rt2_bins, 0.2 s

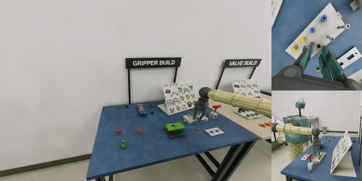R 745 -548 49, 0 0 -100, -77 -64 0, 26. Base. Camera 143 -4 559, 92 -3 -39, -3 -100 0

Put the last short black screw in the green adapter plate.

0 128 128 128 128 128 128 255 128 128 128
